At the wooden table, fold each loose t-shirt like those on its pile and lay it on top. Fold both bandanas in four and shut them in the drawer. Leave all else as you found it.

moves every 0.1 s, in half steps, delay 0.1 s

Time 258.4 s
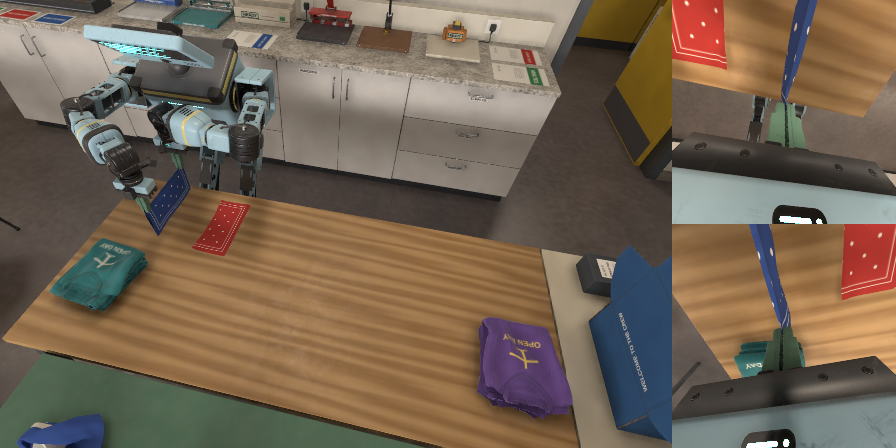C548 R352733464500600500598500479002e298678519 L364733521500600500402500521002e435682492

hold
hold
hold
hold
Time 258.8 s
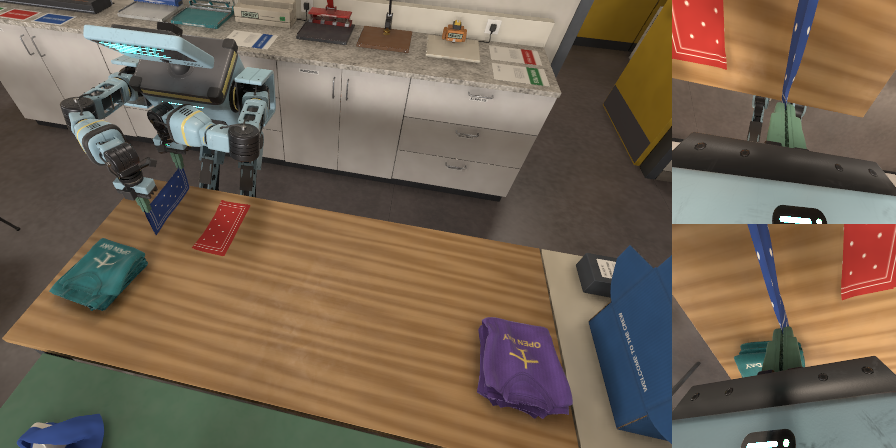C548 R352733464500600500598500479002e297678519 L364733521500600500402500521002e435682492

hold
hold
hold
hold
hold
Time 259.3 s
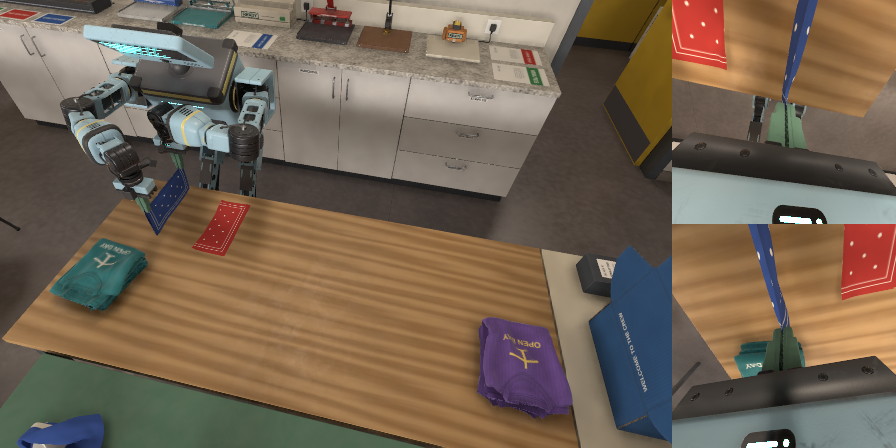C548 R352733464500600500598500479002e297678519 L364733521500600500402500521002e435682492

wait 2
R506508499500500498500 L508506498500500498500
R514514497499500494500 L514514497499500494500e502494502
R516520497498500492500 L514520497498500492500e500498500
R510522498498500492500 L510522498498500492500
R502528502498500492500 L504526501498500492500
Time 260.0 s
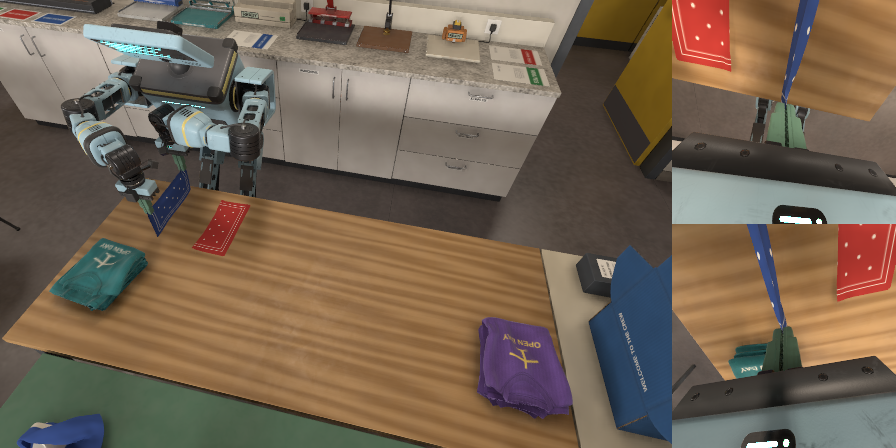C548 R354736464504600499598496479002e297681519 L366736520504600499402504521002e435682492

R496528501498500490500 L496528501498500492500
R486532503498500490500 L486530503498500490500
R476530503498500490500 L477530505498500490500
R469528507498500490500 L469528507496500491500
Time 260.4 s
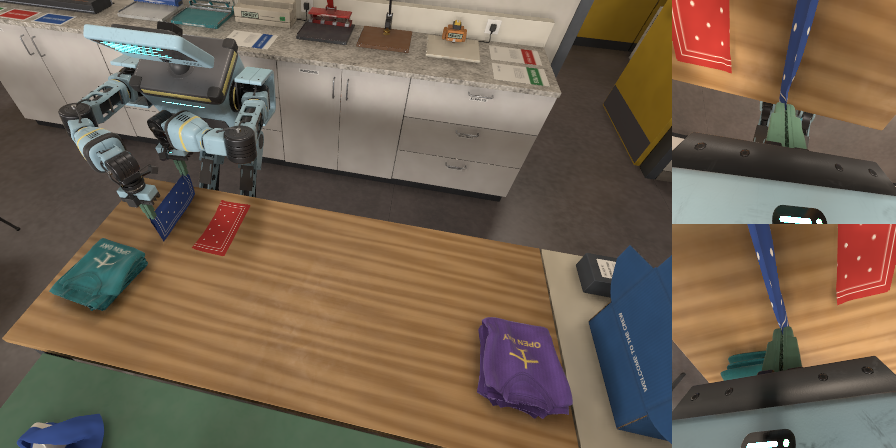C548 R353743464511599497597489479002e290686519 L364743521511599498403511521002e428685492

R465526507498500490500e451510512 L465526507496500491500
R465526507498500490500e452514514 L463526510498500490500
R465528507498500488500e450522517 L465528509498500490500
R465532507498500488500 L465530507498500488500
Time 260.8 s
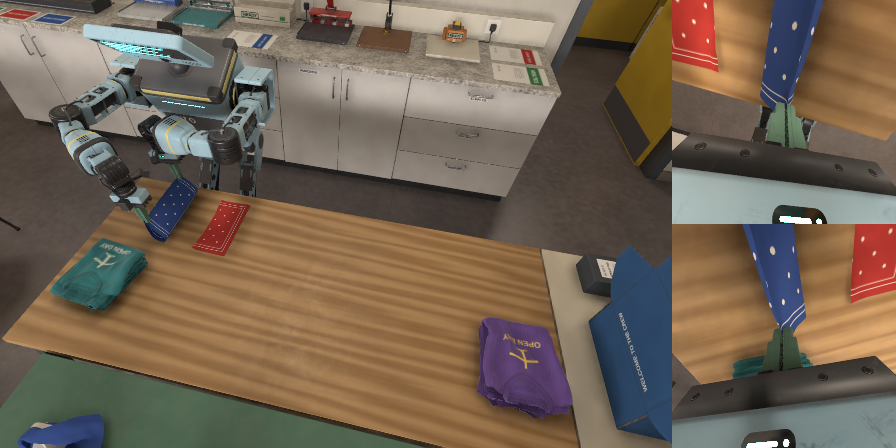C548 R345749466518598496596481480002e279690523 L357749522519598496404519520002e415687494

R467530507498500488500 L465530507498500488500
R467532507498500488500 L467532507498500490500
R467532507498500488500 L469532507498500490500
R469530507498500488500 L469530507498500490500
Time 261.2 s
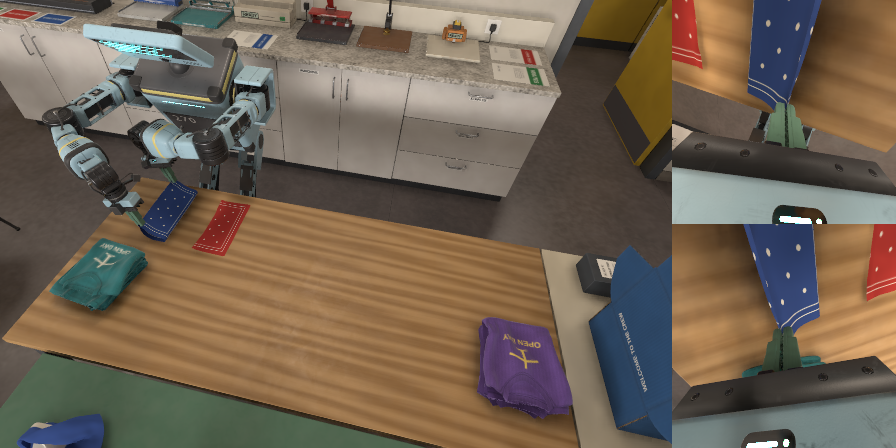C548 R337756467527596494594472480002e269696527 L349756524527596495406527520002e403691497

R471530506498500490500 L471528506498500490500
R473528506498500490500 L473526506498500490500
R475524505498500490500 L475526505498500490500
R477522505498500492500 L477522505496500493500
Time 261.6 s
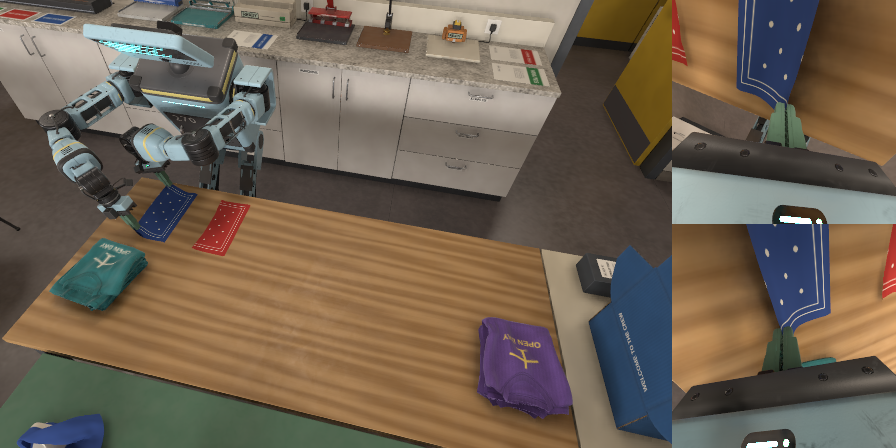C548 R331762469534594492592465480002e263701532 L343762525535594493408535519002e393695502

R478522505499500494500 L478520505497502495500
R480520504499500494500 L481518506499502494500
R484514503499500494500 L485514505499500494500e479520515
R490508502e491500506 L492508502
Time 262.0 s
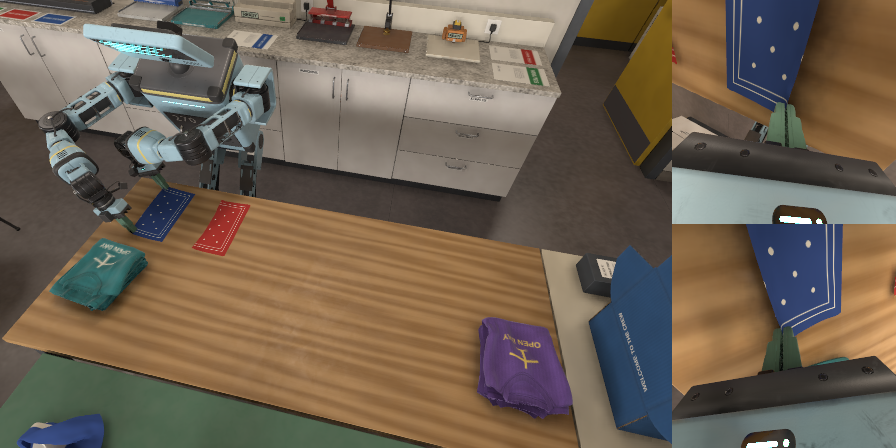C548 R326766470539592491590460481002e259704535 L338766526539592492410540519002e387698506

R498502500
L500500500
hold
hold
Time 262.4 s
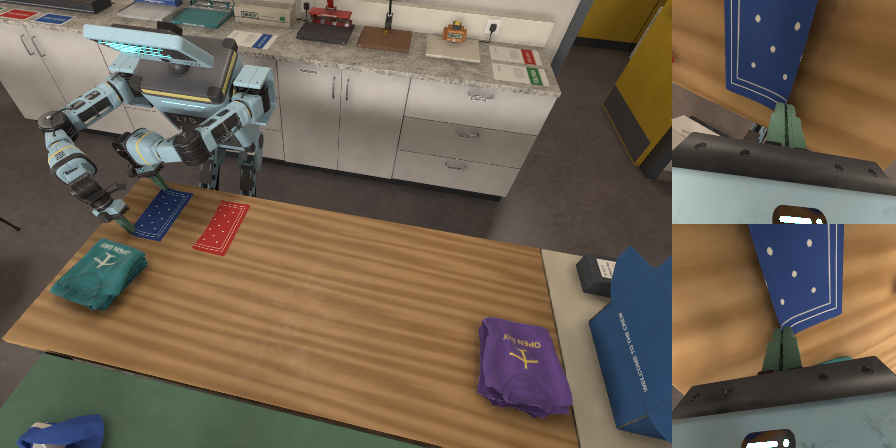C548 R326767470540591491589459481002e259704535 L338767526540591491411541519002e386699506

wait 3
R498500500500500502514 L498500500500500502514
L496500501501500504500
R498500500501500504500 L496500501501500504500
R496500501501500506500 L496500501501500504500
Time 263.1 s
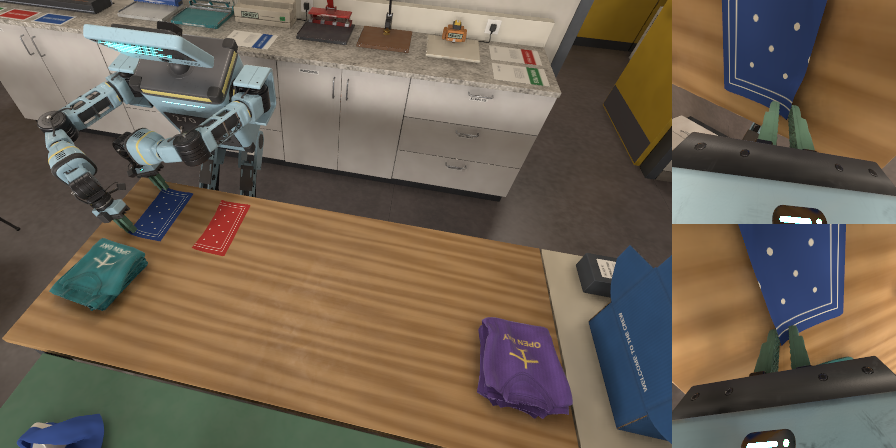C548 R325767470538592492590461481016e259703535 L337767526538592492410539519016e387699506

R490500500502500508500 L492500502502500508500
R486500501502500512500 L488500502504500511500
R482500504503500514500 L484500503505500515500
R480500504504500518500 L480500502504500518500
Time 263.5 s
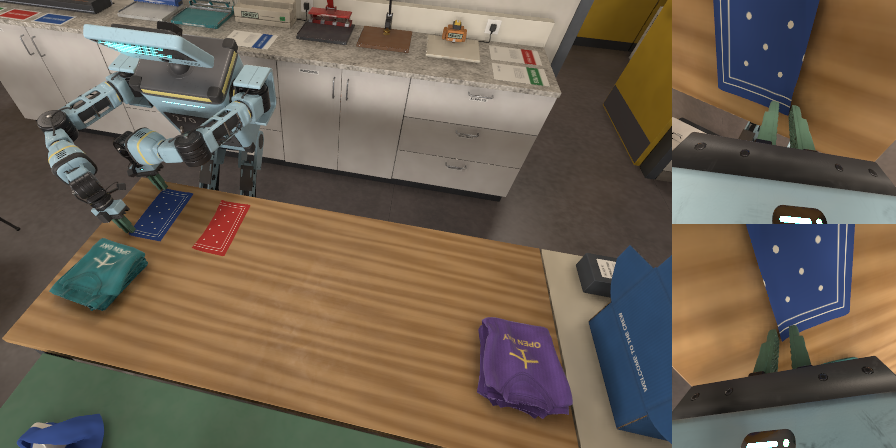C548 R323767470532595493593468480016e260701534 L335767527532595494407532520016e389699504

R477500505504500520500 L477500505504500520500
R478494505505500522500 L478496505505500522500
R487480505505500522500 L486482503505500522500
R495464503504500520500 L495466503504500520500
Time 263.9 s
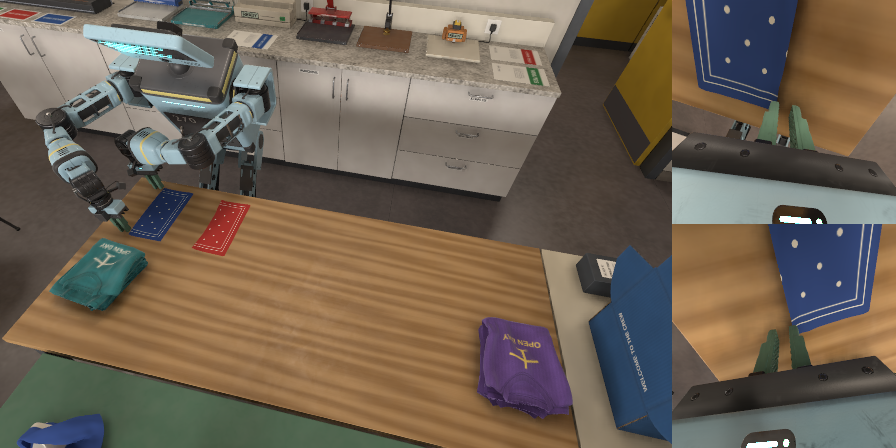C548 R318766471517598496596483480016e262697532 L330766528517599497404517521016e393700502

R500456502504500518500e521460483 L502456502504498518500
R506454501505500515500 L504452501503500516500
R506456501505500513500 L504456499503500514500
R504466501502500512500 L504466499502500510500e522482489
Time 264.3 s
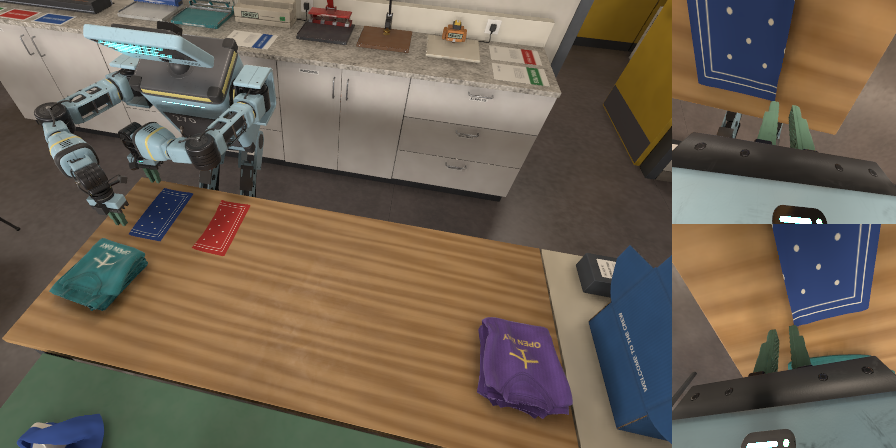C548 R319757472504600499598496479016e267689529 L331756528504600499402504521016e400696498

R502480500 L504482499501500506500
hold
hold
hold
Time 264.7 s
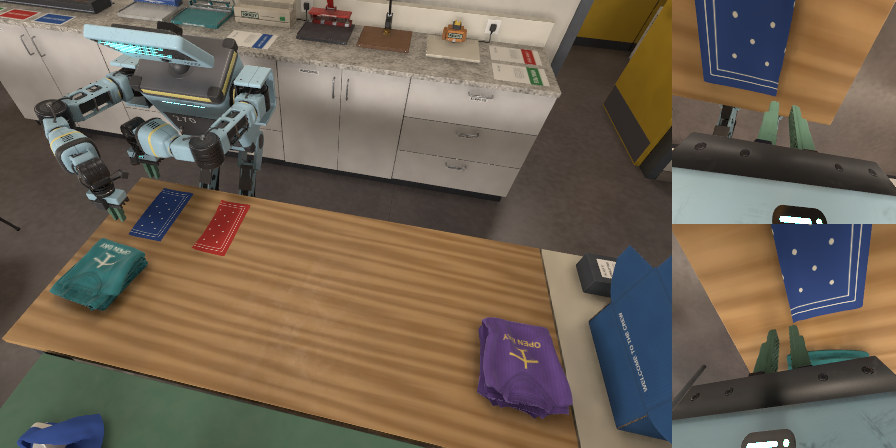C548 R319753472500600500598500479016e268688528 L331753528500600500402500521016e402695497

B497501500
B490504500
B480507500
B469511500
B458514500
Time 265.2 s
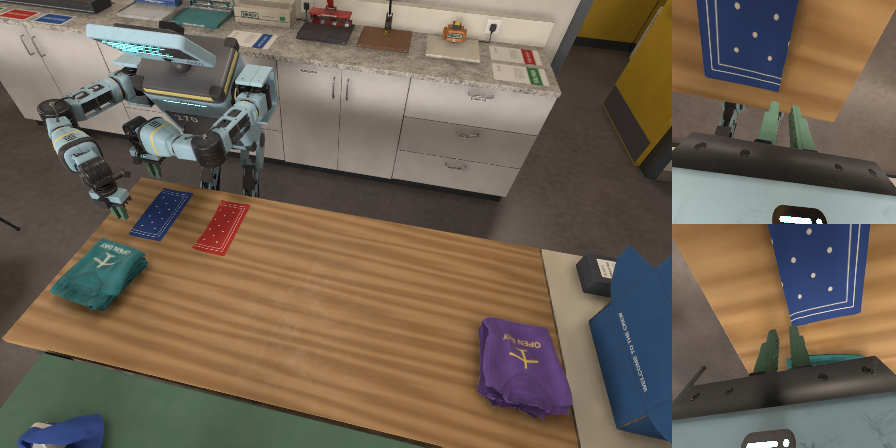C548 R322753476501600500598499479016e272688535 L334753533500600500402500521016e406695505

B450517500
L501498504 B445519500
B442520499
B440521499
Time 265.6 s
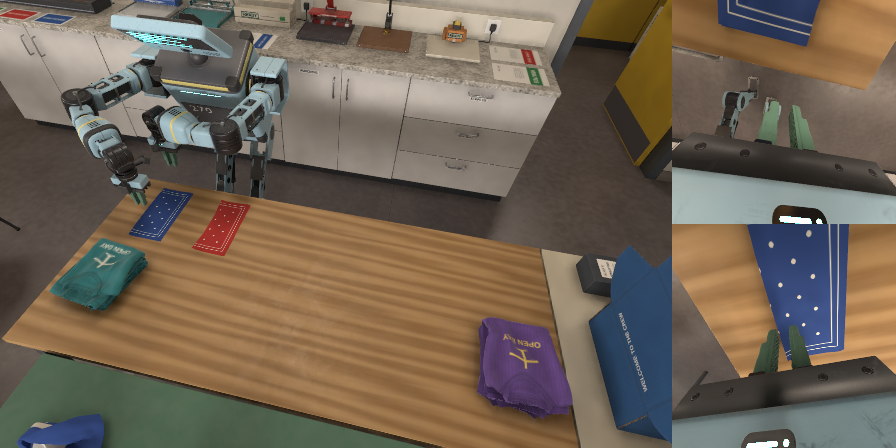C548 R335753497501600500598499479016e285688557 L347753554500600500402500521016e419695526

B440521500
B442520500
B445519500
B451517500
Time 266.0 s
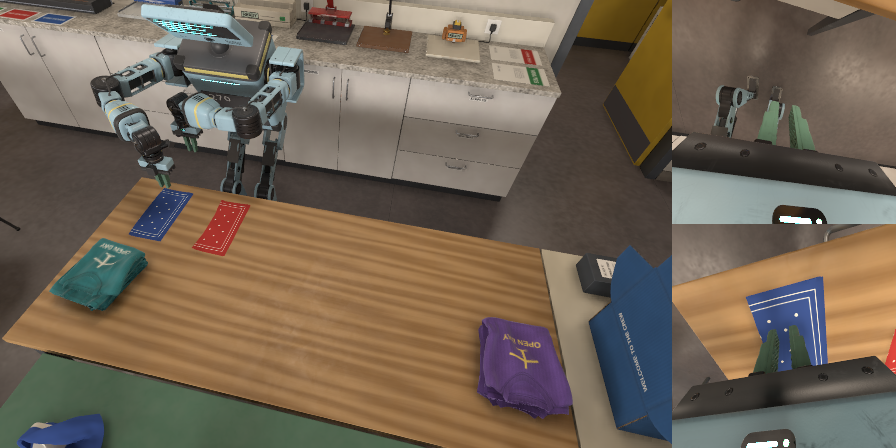C548 R349753522500600500598500479016e299688581 L361753578500600500402500521016e433695550

B460514500
B469511500
B479507500
B489504500
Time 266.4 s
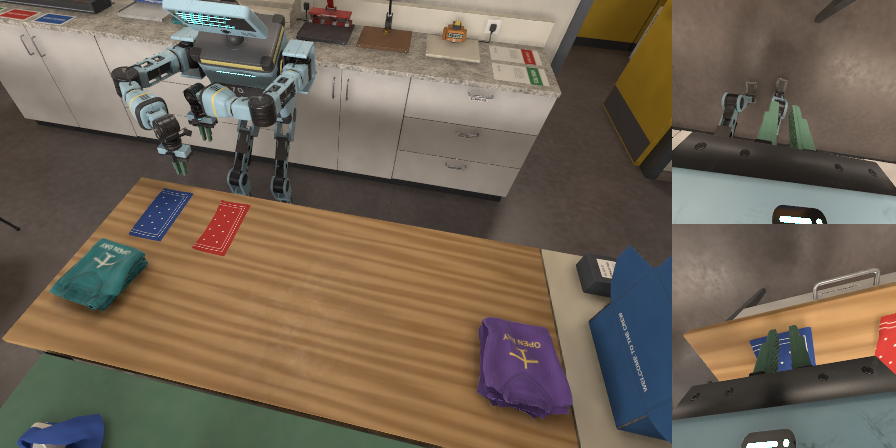C548 R358753537500600500598500479016e307688594 L370753594500600500402500521016e441695563

hold
hold
hold
hold
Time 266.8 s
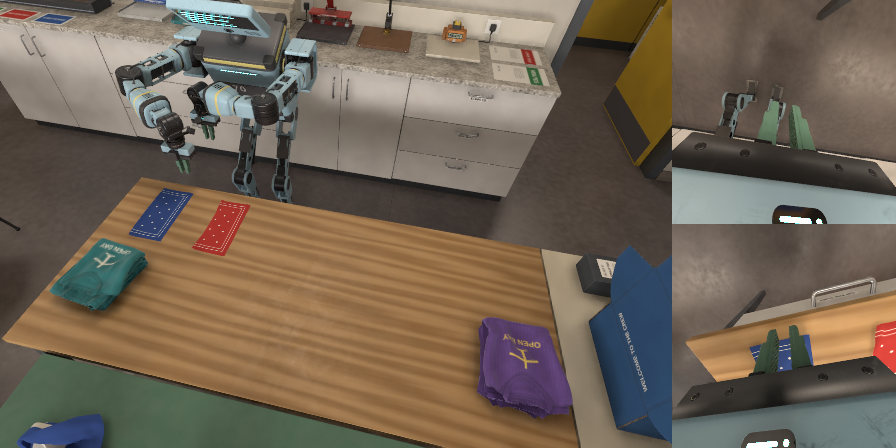C548 R359753538500600500598500479016e307688595 L371753594500600500402500521016e441695564

hold
hold
hold
R497500503500506500518 L505500495498506500514
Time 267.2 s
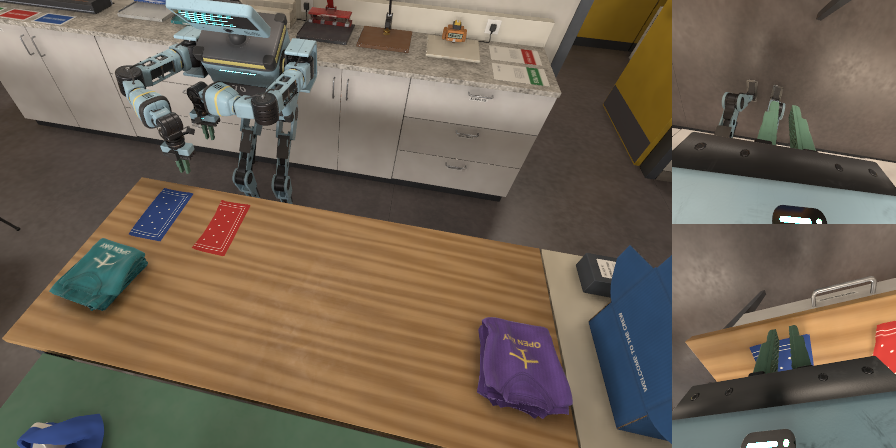C548 R359753538500600500598499479016e307688595 L371753595500600500402500521016e442695564

R493498506502512498500 L512500489494512499500
R490496508502516498500 L516502486492516500500
R488498511502518498500 L515502485492518500500
R488498511502520498500 L517502484490518500500
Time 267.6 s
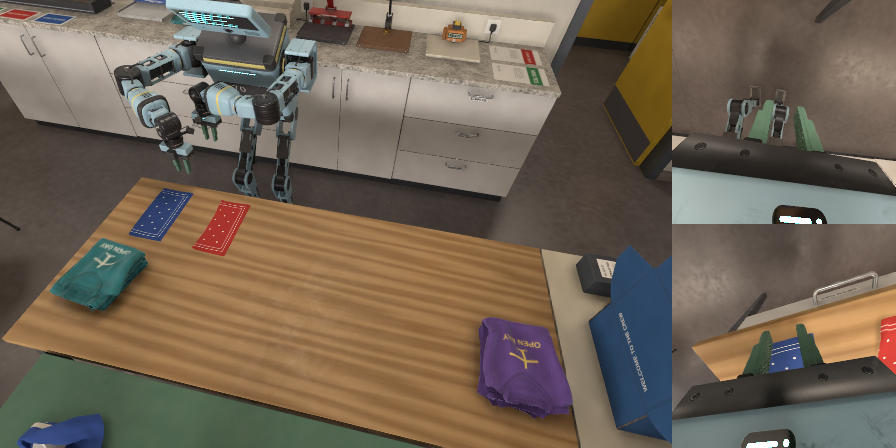C548 R357753540502600501595499470034e305688596 L373753592500600496405501530030e444693563

R488498511503522495500 L519500482490520500500
R486496511503524495500 L521500481490522500500
R484496512502524498500 L522502479487524499500
R484496512502526498500 L524502477487526499500
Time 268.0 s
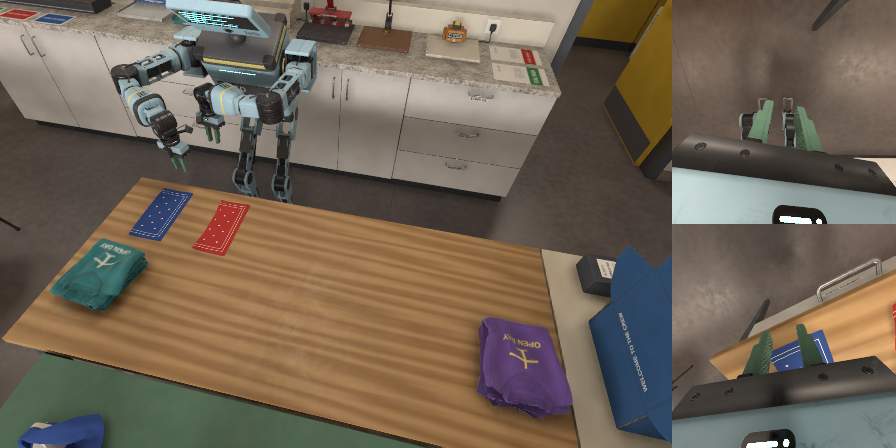C548 R354752542505600502589497454034e301688599 L378753588498599488411504545030e448691561

R484496514503528495500 L524502477488526501500
R483498514503528495500e481494514 L524502477486526501500
R481496514503530495500 L526502476485528499500
R481494514503530495500 L526502476485530497500
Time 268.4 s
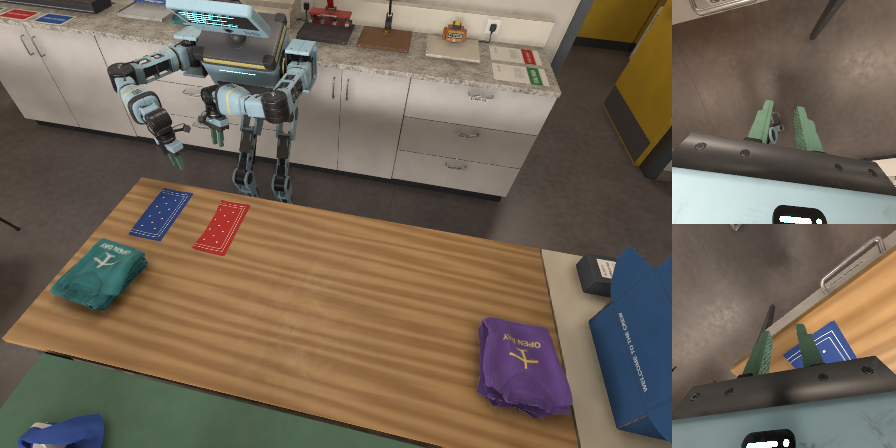C548 R350751545508600502577495436034e296687603 L383754583495597478422509562030e455689560

R483496514503530495500 L525502472485530499500e530480496
R483496516503532495500 L524506470484530499500
R481496516503532495500 L522508471483530497500
R479496515503532495500 L520508469483528496500
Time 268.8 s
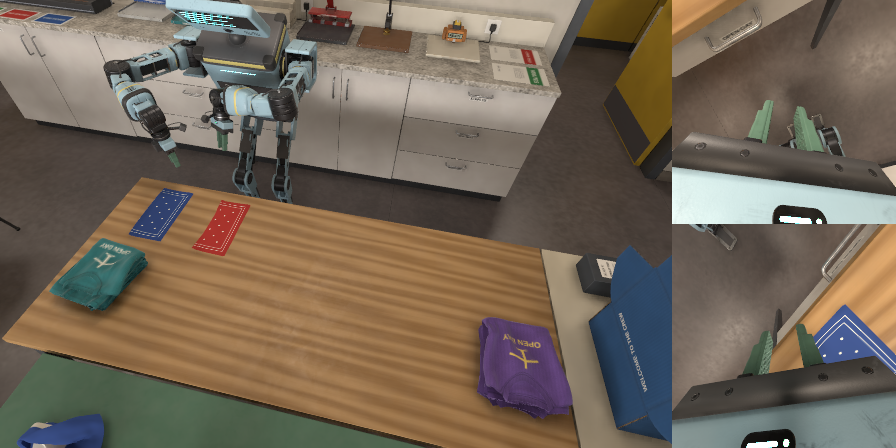C548 R346750548512599502559494419034e291688607 L389755577490594469438519576030e461686559

R481496514503532495500 L520510467483528496500
R481496514503532495500 L519514465482528494500
R481496514503532495500e482494520 L517516466480528494500
R481496514503530495500 L513516465480526494500
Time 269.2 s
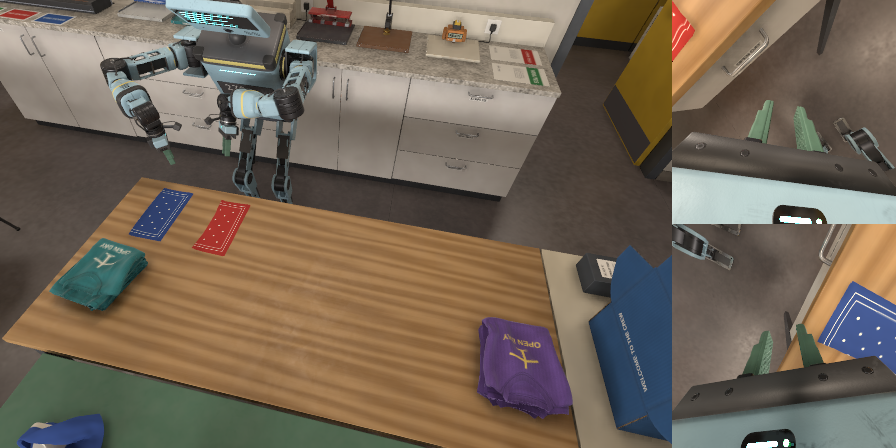C548 R342749551516599501537495407034e286687612 L393758570486590459457532585030e467684559

R483496514503530495500 L513518465482524492500
R483496514503528495500 L511520465482524492500
R482496512503528495500 L509520465482522494500
R484496512503526495500 L507520468482520494500
